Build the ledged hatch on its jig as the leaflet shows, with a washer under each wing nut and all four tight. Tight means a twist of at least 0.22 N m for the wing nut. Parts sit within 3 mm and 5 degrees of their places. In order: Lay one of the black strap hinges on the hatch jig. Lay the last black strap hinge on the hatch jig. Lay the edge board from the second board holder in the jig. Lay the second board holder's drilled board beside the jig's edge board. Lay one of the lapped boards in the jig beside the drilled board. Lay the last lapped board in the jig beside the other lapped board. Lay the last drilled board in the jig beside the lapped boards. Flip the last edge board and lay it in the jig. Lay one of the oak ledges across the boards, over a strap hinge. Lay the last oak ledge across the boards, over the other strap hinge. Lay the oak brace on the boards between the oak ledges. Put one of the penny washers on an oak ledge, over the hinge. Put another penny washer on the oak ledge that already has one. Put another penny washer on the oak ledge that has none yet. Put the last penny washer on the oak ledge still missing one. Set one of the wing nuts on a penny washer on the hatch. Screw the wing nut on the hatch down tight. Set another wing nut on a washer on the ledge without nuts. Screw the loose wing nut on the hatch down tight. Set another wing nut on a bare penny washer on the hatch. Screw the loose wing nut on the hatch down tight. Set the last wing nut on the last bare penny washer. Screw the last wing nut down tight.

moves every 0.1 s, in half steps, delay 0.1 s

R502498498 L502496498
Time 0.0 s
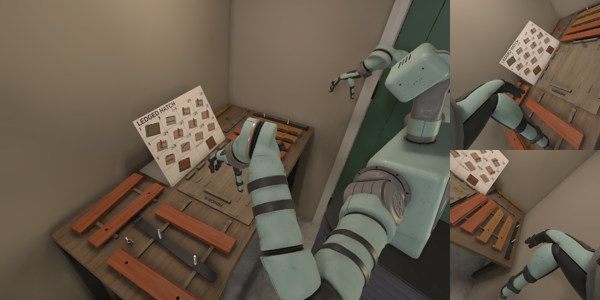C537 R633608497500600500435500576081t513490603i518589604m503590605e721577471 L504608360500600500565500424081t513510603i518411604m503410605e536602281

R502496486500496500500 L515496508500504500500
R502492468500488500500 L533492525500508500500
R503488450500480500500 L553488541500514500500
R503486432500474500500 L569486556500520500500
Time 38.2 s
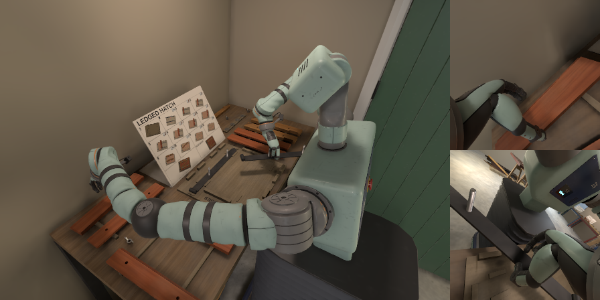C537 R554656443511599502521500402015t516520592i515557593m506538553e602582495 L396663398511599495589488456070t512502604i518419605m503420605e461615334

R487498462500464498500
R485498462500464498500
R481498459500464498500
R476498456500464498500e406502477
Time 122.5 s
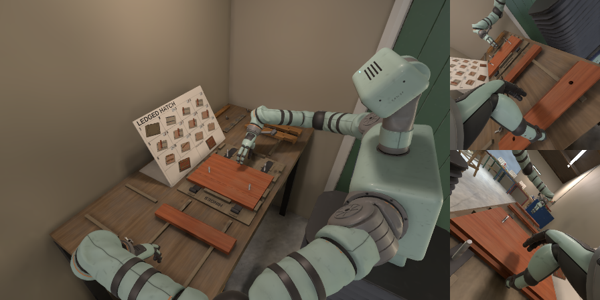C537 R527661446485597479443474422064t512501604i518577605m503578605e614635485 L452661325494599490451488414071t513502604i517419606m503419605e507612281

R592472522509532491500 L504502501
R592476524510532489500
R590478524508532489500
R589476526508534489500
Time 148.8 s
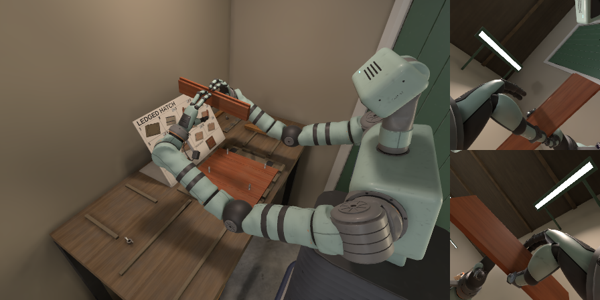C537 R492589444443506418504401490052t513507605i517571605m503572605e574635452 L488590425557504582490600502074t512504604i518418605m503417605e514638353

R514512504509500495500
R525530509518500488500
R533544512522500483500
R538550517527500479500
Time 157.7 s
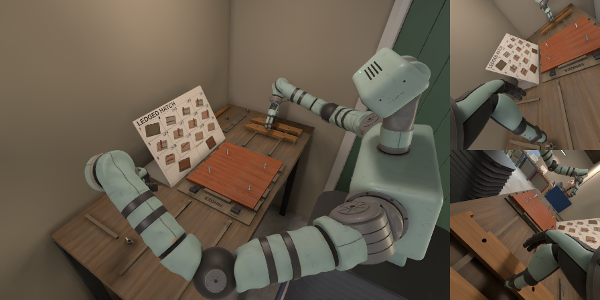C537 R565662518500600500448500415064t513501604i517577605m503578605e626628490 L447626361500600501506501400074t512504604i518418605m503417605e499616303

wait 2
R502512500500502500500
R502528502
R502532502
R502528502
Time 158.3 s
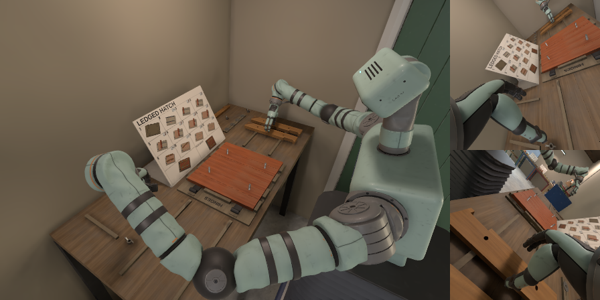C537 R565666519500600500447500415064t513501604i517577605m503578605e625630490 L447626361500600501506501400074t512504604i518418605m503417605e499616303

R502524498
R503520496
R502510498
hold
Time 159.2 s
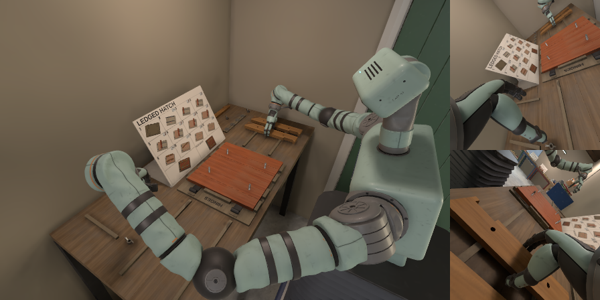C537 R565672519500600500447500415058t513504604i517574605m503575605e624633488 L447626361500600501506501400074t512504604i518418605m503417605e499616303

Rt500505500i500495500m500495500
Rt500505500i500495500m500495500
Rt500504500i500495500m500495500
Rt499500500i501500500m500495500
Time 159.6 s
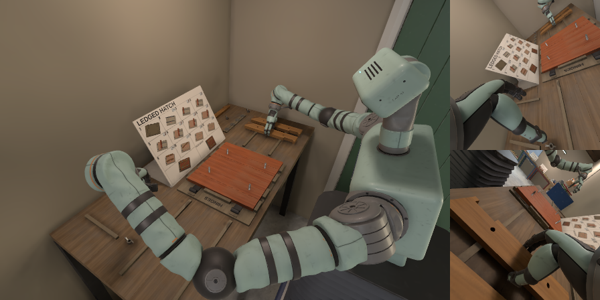C537 R565672519500600500447500415048t513509604i517569605m503569605e624633488 L447626361500600501506501400074t512504604i518418605m503417605e499616303

Rt500507500i500496500m500498500
Rt501516498i500491499m500497499
Rt501523496i499487498m500495498
hold
Rt501522496i500486498m500492499
Ri500485498
hold
R503492496t502521496
R501470496500502500500
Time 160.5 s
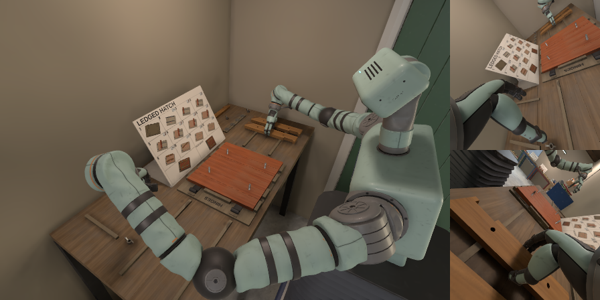C537 R565672519500600500447500415045t513511604i518568605m503568605e624633488 L447626361500600501506501400074t512504604i518418605m503417605e499616303

R499446490500504500500e503488504
R494432471502514500500 L502496498
R487434448500524500500
R483456433498530500500
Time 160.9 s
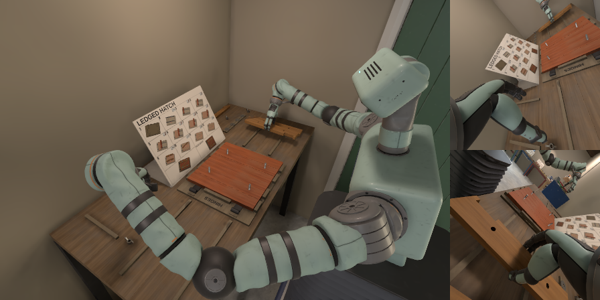C537 R564663516500600501443501418045t513511604i518568605m503568605e628631489 L447626362500600501506501400074t512504604i518418605m503417605e499616303

R480480427498534500500
R478490424498536502500
R476492424498536502500e522530487
R478492424498536502500e514528488
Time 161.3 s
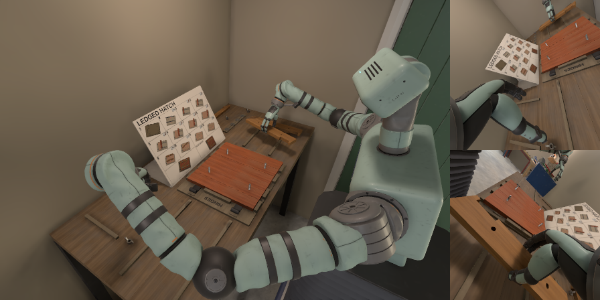C537 R558657499501600501422501438045t513511604i518568605m503568605e637635488 L447626362500600501506501400074t512504604i518418605m503417605e499616303

R478492424500536502500e510520489
R478492424500536502500e503516492
R478490424498536502500e497512494
R478492424498534500500e488508496
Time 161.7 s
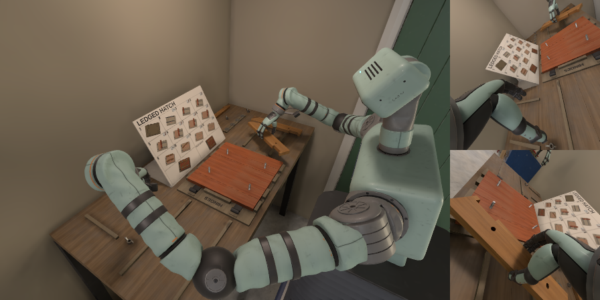C537 R554656484500600501409501459045t513511604i518568605m503568605e641639486 L447626361500600501506501400074t512504604i518418605m503417605e499616303

R478492424500534500500e480504499
R478492424500536502500e472504500
R478490426498536502500e462502499
R478490426498534502500e450500497
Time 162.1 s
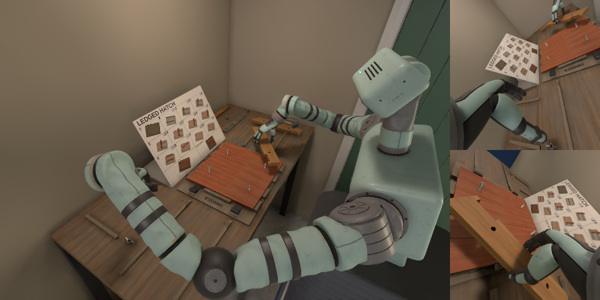C537 R548655466500600501401501489045t513511604i518568605m503568605e637640486 L447626361500600501506501400074t512504604i518418605m503417605e499616303

R480490425500534502500e440500496
R480490425500536502500e428496494
R478492424498536500500e419492489
R478492424498536500500e410488482
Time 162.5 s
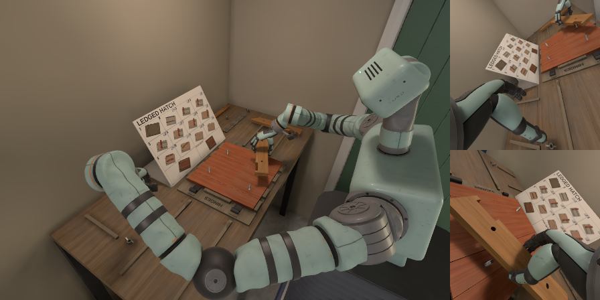C537 R543654449500600501401500516045t513511604i518568605m503568605e624639485 L447626361500600501506501400074t512504604i518418605m503417605e499616303

R478490424498536500500e406482477
R480490427498534500500e403474473
R481492433500532500500e409468470
R487506450500524502500
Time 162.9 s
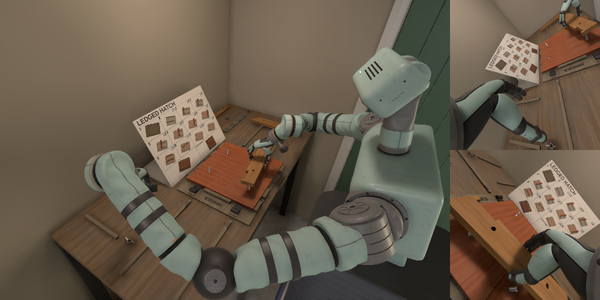C537 R538653435501600500408500539045t513511604i518568605m503568605e603635481 L447626361500600501506501400074t512504604i518418605m503417605e499616303

R494516471500514502500
R500512488
R503502496498502500500
hold
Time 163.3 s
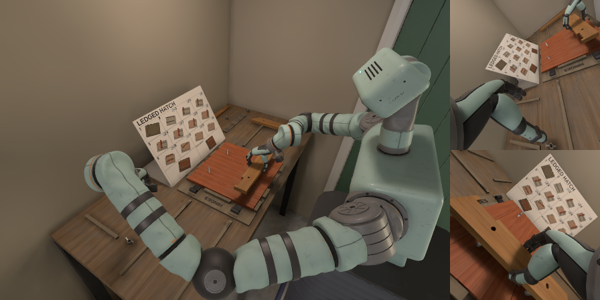C537 R535656427500600501413500550045t513511604i518568605m503568605e594633476 L447626361500600501506501400074t512504604i518418605m503417605e499616303

hold
hold
hold
R504494503
hold
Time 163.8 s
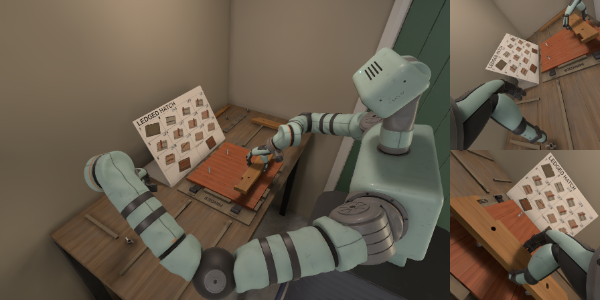C537 R535656427500600500413500550045t513511604i518568605m503568605e594633476 L447626361500600501506501400074t512504604i518418605m503417605e499616303

R504496501
R504496501
hold
hold
R511502495502502500500
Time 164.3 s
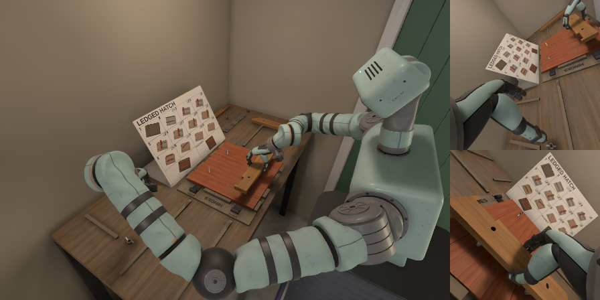C537 R536656427500600500413500550045t513511604i518568605m503568605e595633477 L447626361500600501506501400074t512504604i518418605m503417605e499616303

R515508494504502501500
R511508495504502501500
R506506497
R504506499500500498500
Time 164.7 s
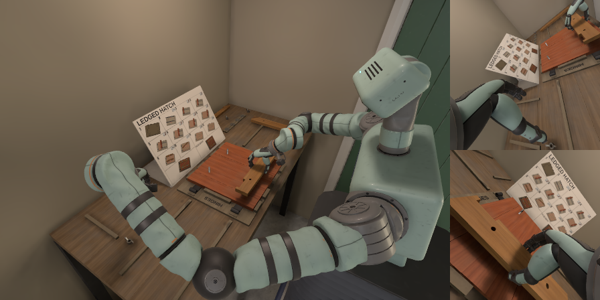C537 R537658427500600502414499551045t513511604i518568605m503568605e594633476 L447626361500600501506501400074t512504604i518418605m503417605e499616303

R502506500
R504504503
R506502503
R502502502t500521496m501492498
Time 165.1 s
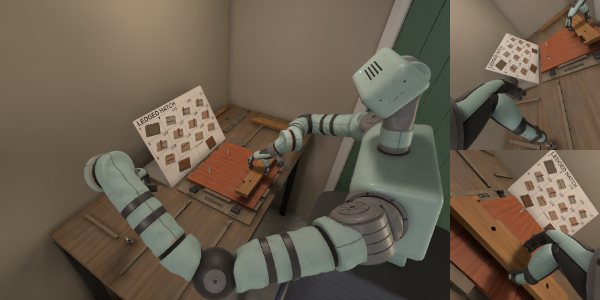C537 R538660427501600502414500551045t513511604i518568605m503568605e595634476 L446626361500600501506501400074t512504604i518418605m503417605e499616303

R498502500
R501500496
R503500496
R506498497
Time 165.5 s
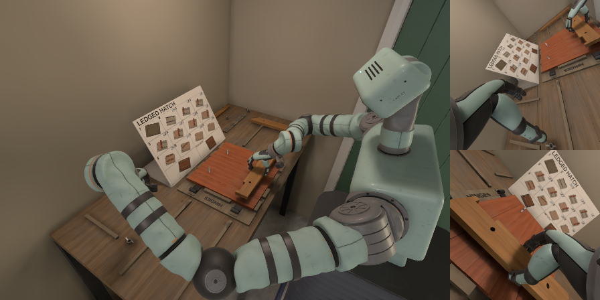C537 R537661426501600502414500551045t513510604i518567605m504568605e595635476 L447626361500600501506501400074t512504604i518418605m503417605e499616303

R508498499
R506500501
R502504502
R502512500
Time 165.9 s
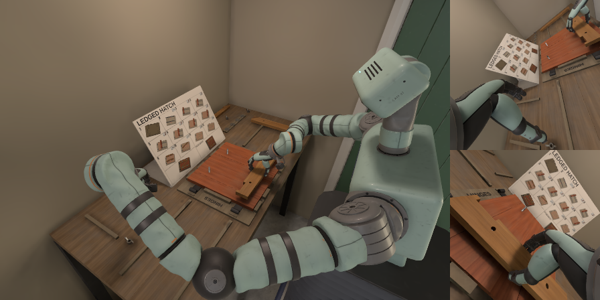C537 R538662426501600502414500551045t513510604i518567605m504568605e596636476 L446626361500600501506501400074t512504604i518418605m503417605e499616303

R502518500
R504516501e511526493
R504512499t501517498i499489499m500494499e511522493
R504506499500498502500t500506500i500496500m500498500e506510497
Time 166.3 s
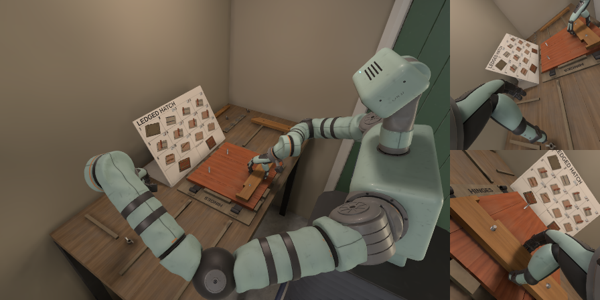C537 R538666427501600502414500551045t513510604i518567605m504568605e597640475 L447626361500600501506501400074t512504604i518418605m503417605e499616303

Rt500499500i500501500m500501500
R504498501500500500500t500499500i500501500m500501500
Rt500498500i500502500m500502500
Rt500498500i500502500m500502500
Rt500494500i500505500m500506500
Rt500495500m500504500
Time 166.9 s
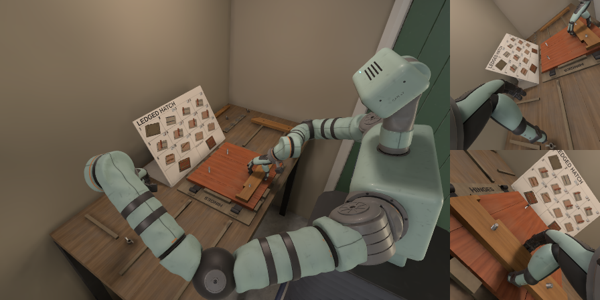C537 R538667427500600502414499551050t513508605i518570606m504570605e598641474 L447626361500600501506501400074t512504604i518418605m503417605e499616303

R502496498t499497500
hold
hold
hold
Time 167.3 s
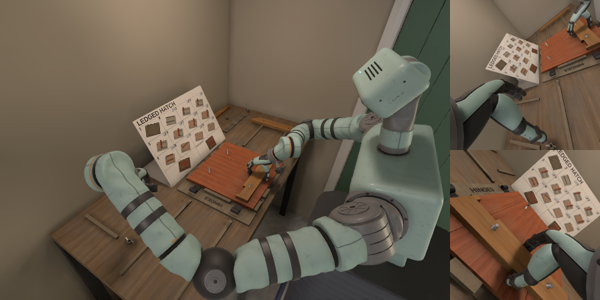C537 R538667426501600502414499551058t513503605i518574606m504574605e598641474 L447626361500600501506501400074t512504604i518418605m503417605e499616303

R505470507500502500500t500498500i500503500m500503500
R508448517500506500500
R518454545500518500500t500498500
R529472572500530500500
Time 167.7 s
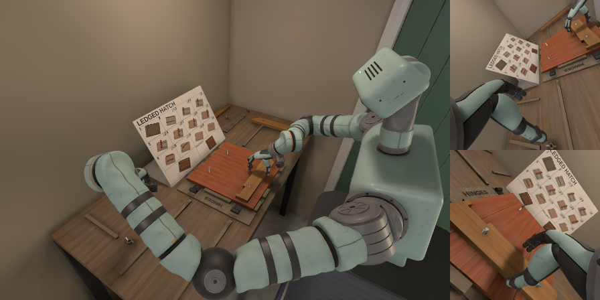C537 R539661429500600502416499554062t512502605i518577606m504577605e597636476 L446626361500600501506501400074t512504604i518418605m503417605e499616303

R531484583500536500500
R533494587500536500500e554478533
R533498587500536500500e559486530
R533496587500536500500e555482526
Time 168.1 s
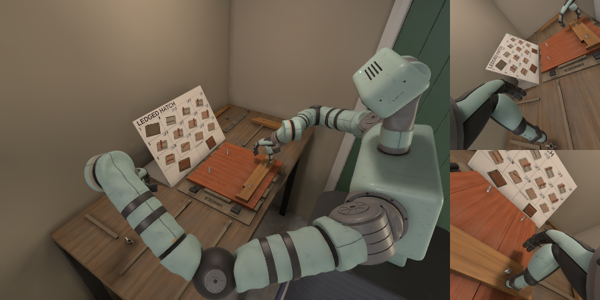C537 R545658448501600501433500574063t512501605i518577606m504577605e607628485 L447626361500600501506501400074t512504604i518418605m503417605e499616303

R533496585500536500500e553478523
R533498585500536500500e552480519
R533498587502536500500e548482515
R533498587502536500500e545482510
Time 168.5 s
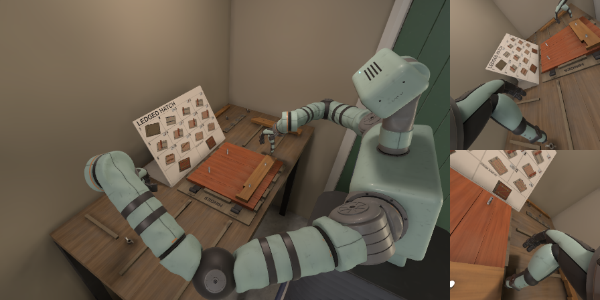C537 R552658467501600500456500590063t512501605i518577606m504577605e620624491 L447626361500600501506501400074t512504604i518418605m503417605e499616303

R533496585500536500500e541482508
R533496585500536500500
R533498585502536500500
R531496585502536500500
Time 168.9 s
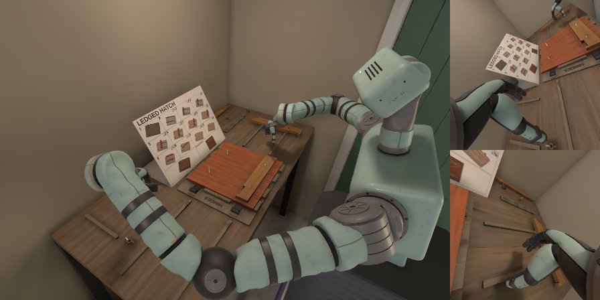C537 R559658487501600500483500599063t512501605i518577606m504577605e631619493 L447626361500600501506501400074t512504604i518418605m503417605e499616303

R531496585500536500500
R531498585500536500500
R533496585502536500500e512498500
R533496585502536500500
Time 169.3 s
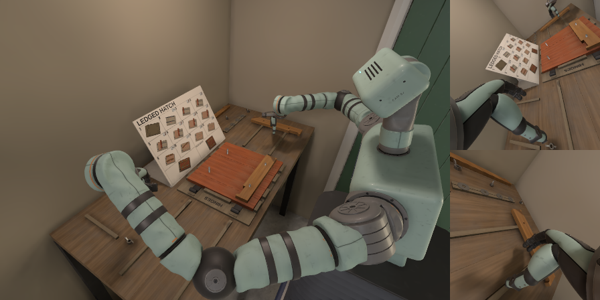C537 R565658506501600499511501599063t512501605i518577606m504577605e637615494 L447626361500600501506501400074t512504604i518418605m503417605e499616303

R533498585502536500500
R531496583502534500500
R531496583502534500500
R530500579502534500500
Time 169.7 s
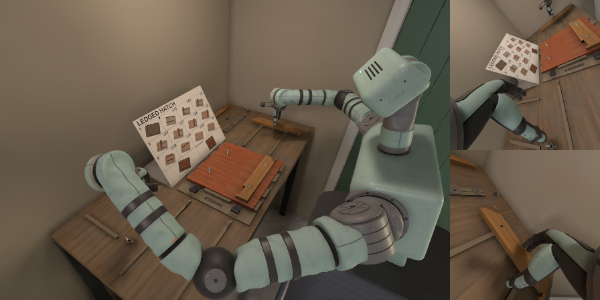C537 R572658526500600499538501593063t512501605i518577606m504577605e638614494 L447626362500600501506501400074t512504604i518418605m503417605e499616303

R521512557502524500500
R512520530504512501500
R505514511
R502504502502502500500
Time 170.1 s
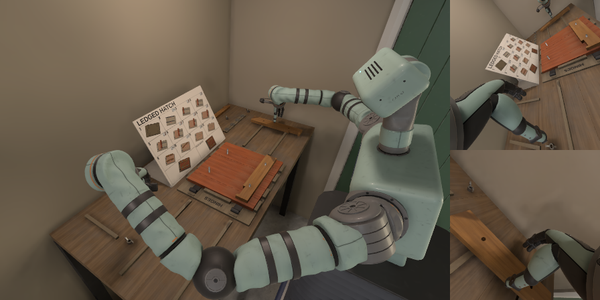C537 R576662537500600499552500585063t512501605i518577606m504577605e636615494 L447626362500600501506501400074t512504604i518418605m503417605e499616303

hold
R501496496
hold
R500498498
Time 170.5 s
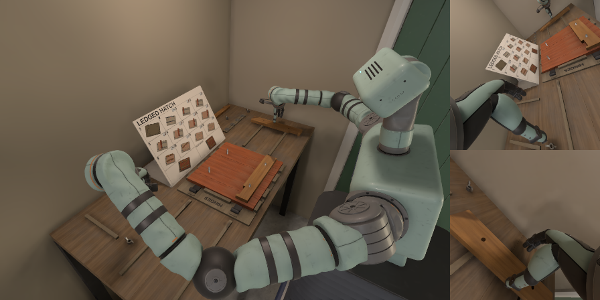C537 R576662537500600500552500585063t512501605i518577606m504577605e636616494 L447626361500600501506501400074t512504604i518418605m503417605e499616303

R500512498
R500526498
R498532498
R500530498
